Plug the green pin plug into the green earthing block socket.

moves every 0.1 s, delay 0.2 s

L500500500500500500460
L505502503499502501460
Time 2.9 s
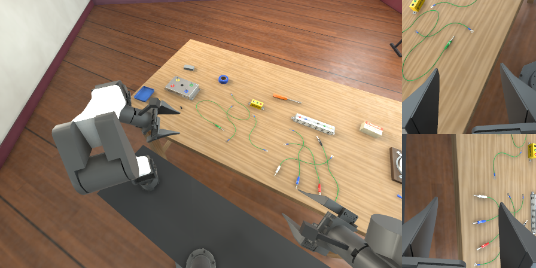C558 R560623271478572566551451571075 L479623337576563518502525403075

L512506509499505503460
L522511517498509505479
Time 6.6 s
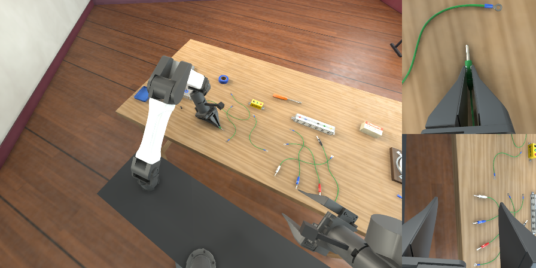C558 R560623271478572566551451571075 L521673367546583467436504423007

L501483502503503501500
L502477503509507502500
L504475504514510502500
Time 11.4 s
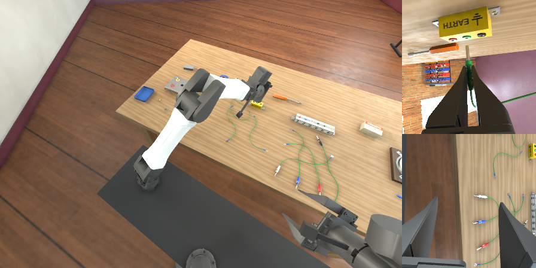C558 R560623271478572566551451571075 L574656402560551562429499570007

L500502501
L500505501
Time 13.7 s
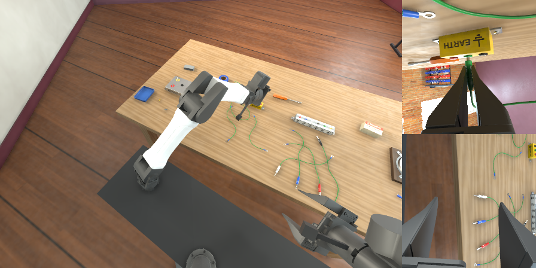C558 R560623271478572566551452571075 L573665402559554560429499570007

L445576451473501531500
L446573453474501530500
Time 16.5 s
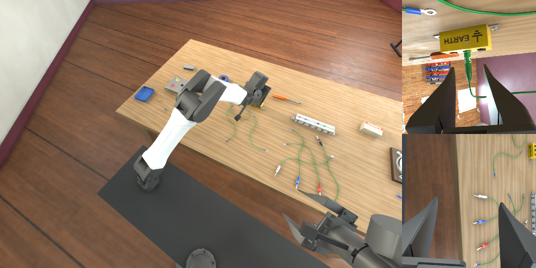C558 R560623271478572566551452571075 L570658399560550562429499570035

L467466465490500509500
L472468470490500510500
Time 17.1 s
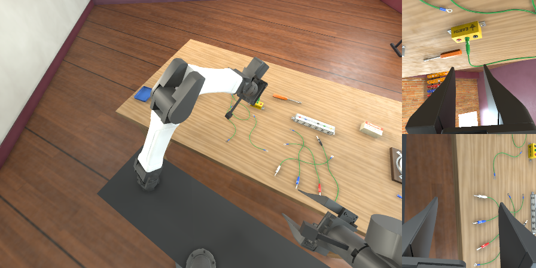C558 R560623271478572566551452571075 L556643384551568553429500570035

hold
hold
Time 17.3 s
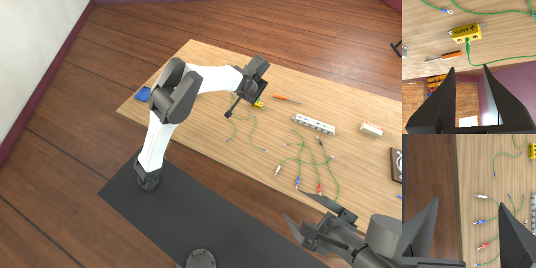C558 R560623271478572566551452571075 L556642383551568552429499570035

hold
hold
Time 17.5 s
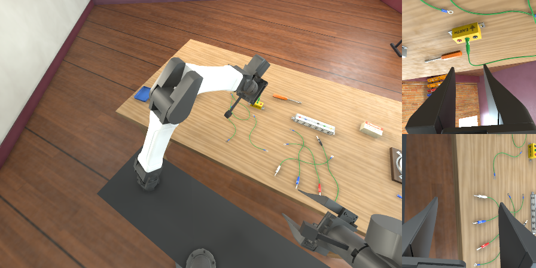C558 R560623271478572566551452571075 L556642383551568552429499570035

hold
hold
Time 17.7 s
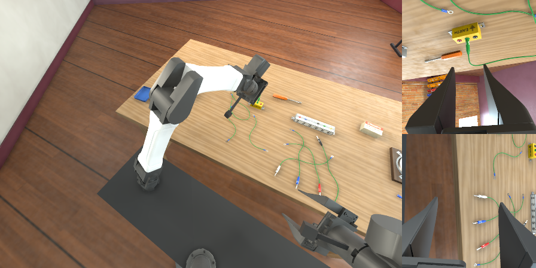C558 R560623271478572566551452571075 L556642383551568552429499570035

hold
hold
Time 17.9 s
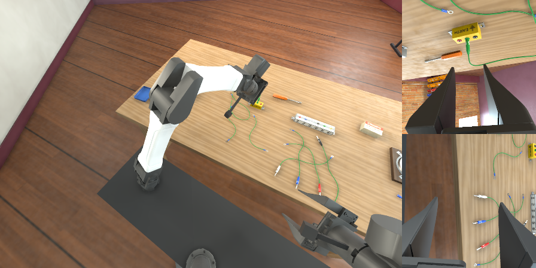C558 R560623271478572566551452571075 L556642383551568552429499570035

hold
hold
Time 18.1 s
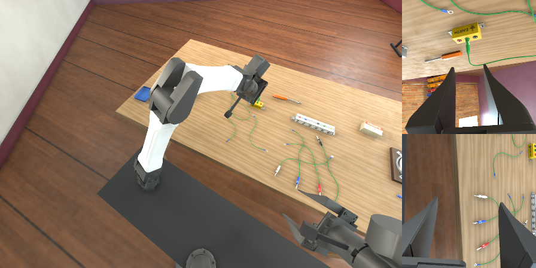C558 R560623271478572566551452571075 L556642383551568552429499570035

done
